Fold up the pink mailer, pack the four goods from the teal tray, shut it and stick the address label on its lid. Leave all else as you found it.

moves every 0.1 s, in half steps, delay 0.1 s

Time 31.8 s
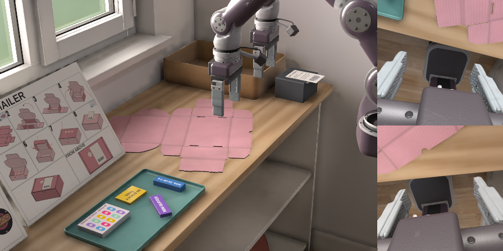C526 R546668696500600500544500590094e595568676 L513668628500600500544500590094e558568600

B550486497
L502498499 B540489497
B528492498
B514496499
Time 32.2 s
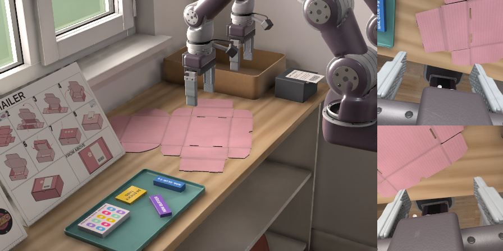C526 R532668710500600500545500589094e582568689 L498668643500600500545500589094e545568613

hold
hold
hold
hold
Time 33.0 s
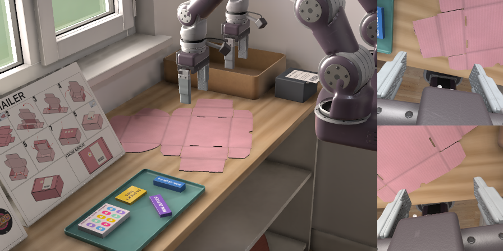C526 R531668711500600500545500589094e581568689 L497668644500600500545500589094e544568614

R514576526492470492479 L572578510503482488479
R516598535488464489500 L585598513502478484500
R516598537490462489490 L587596513502476484490
R519596533490462489500 L588594511504476484500
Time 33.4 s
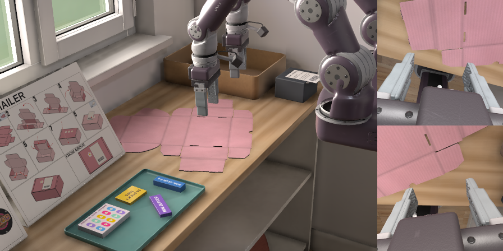C526 R533683716507600494526504596063e573580698 L510683646508600502533496594063e542574620

R518594529492464492497 L586594509503478486497
R514598520493474494500 L564598508502484490500
R510594511497486495500 L540594506501490494500
R505560505500494498500 L518560502503494497500
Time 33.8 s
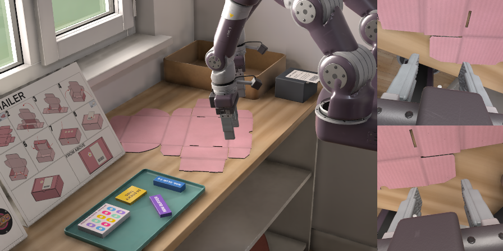C526 R536703721515598490505509599060e566597705 L525704649516599504519493598060e538586627

R500522500
L502500499
R503496497 L502498499
hold
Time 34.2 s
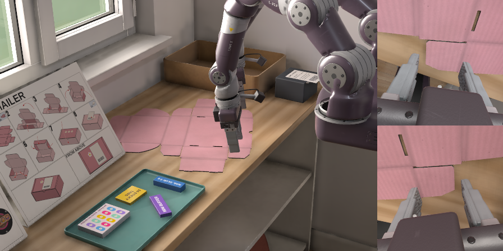C526 R536709722515598491503509600060e565599705 L527709649517598506517491598060e538588628

hold
R500510500 L500510500
R500520498 L502520500
R499526496 L504526501
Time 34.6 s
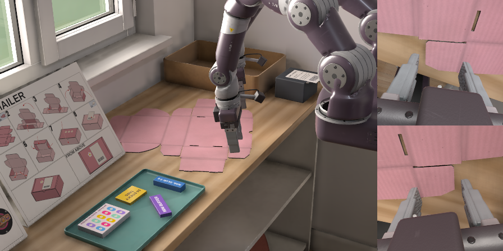C526 R536710722516598491503509600060e565601706 L526711649517598506517491598060e537590629

R499524496 L504526501
R501522496 L504524499
R503520497 L502520499
R500512498
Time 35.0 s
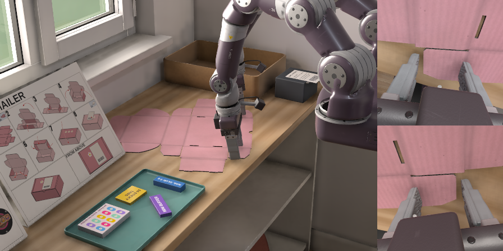C526 R536715721515598491504508600060e564604706 L527716649517598506517491598060e536594630

L500510500
hold
hold
R501506494 L501504502
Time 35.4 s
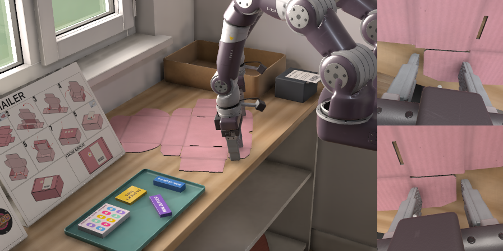C526 R536715721515599493504507600060e563604706 L527716649516599505517492598059e536595631

R500500492 L500500506
R500500490 L502500509
R499500485 L501500513
hold
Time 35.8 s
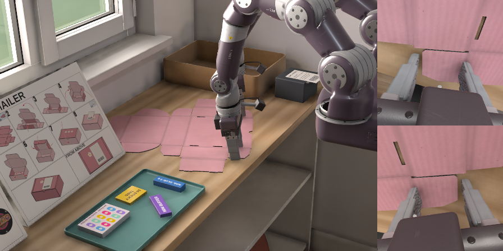C526 R535715721515599492504507600061e563604705 L527716650516599505517493598060e536595631

R502500490 L501500502502502499500
R510500484496504501500 L498500493502506499500
R519500474496510499500 L492500484502512499500
R527500465498514500500 L489500479502514500500
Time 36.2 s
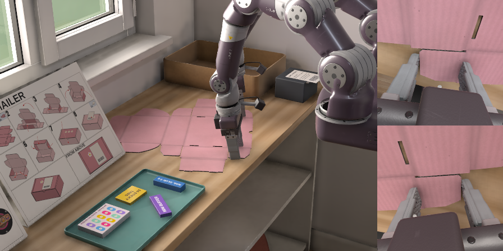C526 R536715719514599491506508600061e564602704 L527716650517598504520492598060e536595631

R528500462498516500500 L487500476502516500500
R526500463496516499500 L487500476502516500500
R523498465496514499500 L487500478502516500500
R523500465496514499500 L486500480502514500500
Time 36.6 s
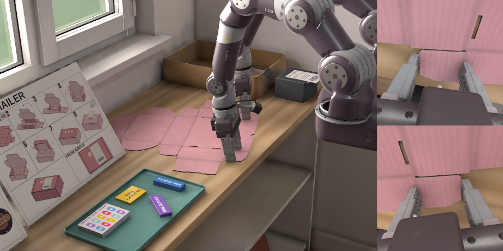C526 R541715713513599490516508598061e565599702 L524716645517598503531492595060e534594628

R521498464498514500500 L486500480502514500500
R521498464499514498500 L486500480502516500500
R521498464499514498500 L486500480500516500500
R521498464496516499500 L488500483500516500500
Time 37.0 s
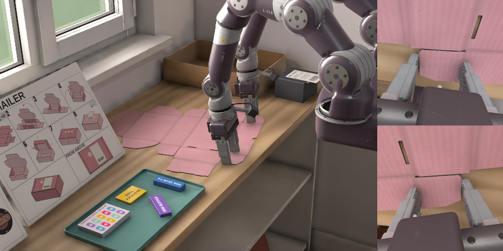C526 R545715707513599489526507596061e565596699 L521716641518598501540492591060e532595626

R519498466498514501500 L488500483502514500500
R519498466498514500500 L488500483502514500500
R517498465498514500500 L490500483500514498500
R510498476 L492500490500510498500
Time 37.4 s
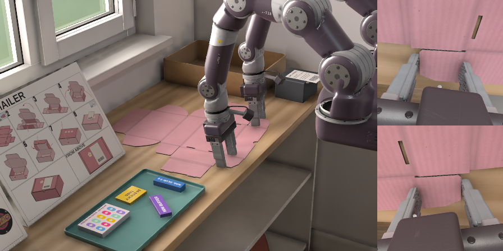C526 R549715700512599487536508593061e566594697 L519716638517598499549492587060e530595624

hold
hold
hold
L502500500
R499498496 L503500503
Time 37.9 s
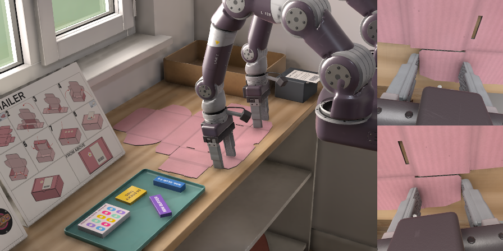C526 R550715699511598487539508592061e566594696 L518716637518598498551492585060e530595623

R499492496495500503500 L503494503504500499500
R499484496493500504500 L503486503507500498500
R500478494491500504500 L503478505510498494500
R498474493488502505500 L504474507512498493500
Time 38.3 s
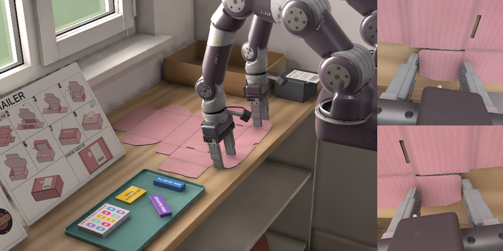C526 R550713698510598484539511591062e568592697 L518714637519598501551490585062e530593622

R496472491486502505500 L506472508513498491500
R493468488484502506500 L508470510515498491500
R492466484482502508500 L508468516517498490500
R491466479479502509500 L512466519519498488500
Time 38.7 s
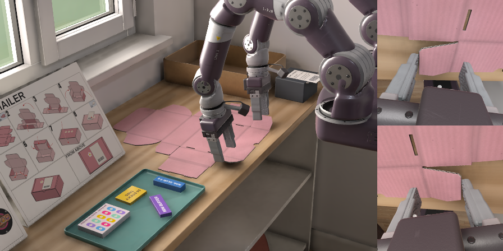C526 R549707697506597476540520589062e571588699 L518708638524597509548480585062e530589618

R489468477473502510500 L513466522524498485500
R488472474468504511500 L514470526527496482500
R485474469468508513500 L515474531528494480500
R482478465470510511500 L518478535527492482500
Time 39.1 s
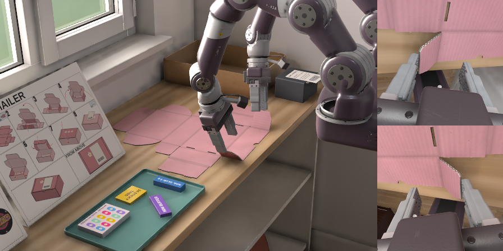C526 R547700693499591460541537583061e575586702 L520701642532592525543463582061e530587614

R479488462479510509500 L521488540519490488500
R477498459486508505500 L520500542510490492500
R479512460493508502500 L520512542505492495500
R481524462496508499500 L519524538503492497500
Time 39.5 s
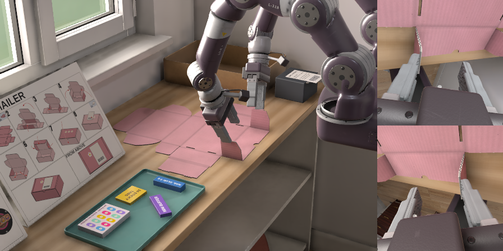C526 R543696686491586451543548576058e574586700 L523697650535587536536452580058e531587615

R483536467496506499500 L517538533503494497500
R486548472 L516548527
R490536483 L510536519
R501534488500500500486 L509534506502500500486
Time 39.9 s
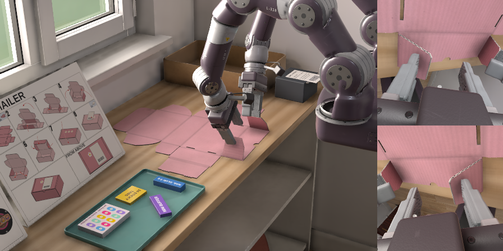C526 R539704680490586450546549574060e570592698 L526704656535586538532451581060e531593620

R505534495 L507534498
R504532499 L503532497
R502522500 L501520496
R502508500 L500508498
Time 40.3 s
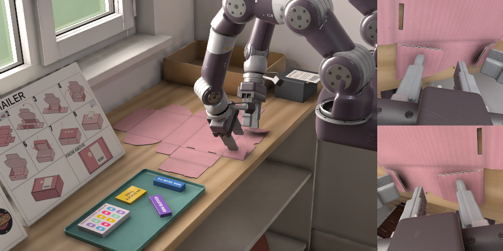C526 R539710680490586450546549574045e568597698 L527711657535585539533450580045e529598621

hold
R502502500500500500487 L500504498498500500487
hold
hold
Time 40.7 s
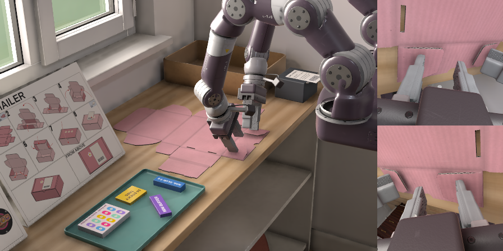C526 R540711680489586450546549574032e568597699 L527712656535586538533451581032e529598621

hold
R502494500 L502496500
R504474507 L498476493
R508454516 L492454484
